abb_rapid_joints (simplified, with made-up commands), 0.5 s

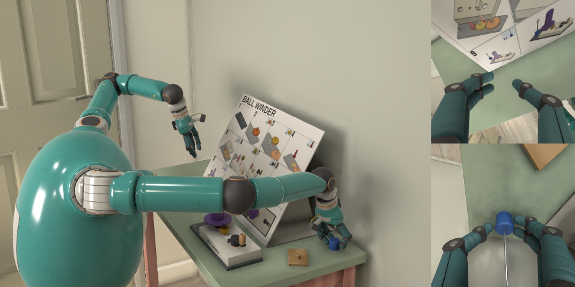R joints 90 45 -82 52 -84 62 92, 682 -233 923, 30 13 -94, -39 92 0, 34, tips 0 -26 146, 12 25 147, -12 25 147. L joints 98 95 -73 131 -87 81 -54, 393 299 1069, 31 5 -95, -38 -91 -17, 31, tips 0 25 146, 12 -23 147, -12 -23 147. Torso joints 481. Base. Camera -34 -1433 1722, 27 90 -33, 96 -29 -3
T_ROB_R: MoveAbsJ [89.5,45.5,-81.8,52.0,-83.8,62.0,91.7], v10, fine, tool0;
T_ROB_R: g_MoveTo 33.9;
T_ROB_R: Set_thumb [0.0,-26.0,145.6];
T_ROB_R: Set_index [11.5,25.3,146.7];
T_ROB_R: Set_middle [-11.5,24.6,146.9];
T_ROB_L: MoveAbsJ [97.8,95.1,-73.1,131.4,-86.9,81.2,-54.1], v10, fine, tool0;
T_ROB_L: g_MoveTo 30.8;
T_ROB_L: Set_thumb [0.0,24.5,145.7];
T_ROB_L: Set_index [11.5,-23.5,146.5];
T_ROB_L: Set_middle [-11.5,-23.3,146.8];
Set_torso [481.0];
Set_base [0.0,0.0,0.0];

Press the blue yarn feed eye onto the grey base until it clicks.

T_ROB_R: MoveAbsJ [89.4,45.4,-81.9,52.0,-83.8,61.9,91.7], v10, fine, tool0;
T_ROB_R: g_MoveTo 22.7;
T_ROB_R: Set_thumb [0.0,-22.6,144.8];
T_ROB_R: Set_index [11.5,21.4,146.9];
T_ROB_R: Set_middle [-11.5,13.3,146.9];
T_ROB_L: MoveAbsJ [97.8,95.1,-73.2,131.4,-86.9,81.1,-54.1], v10, fine, tool0;
T_ROB_L: g_MoveTo 30.4;
T_ROB_L: Set_thumb [0.0,24.0,145.9];
T_ROB_L: Set_index [11.5,-24.0,146.5];
T_ROB_L: Set_middle [-11.5,-23.8,146.4];
Set_base [-0.2,0.1,0.0];
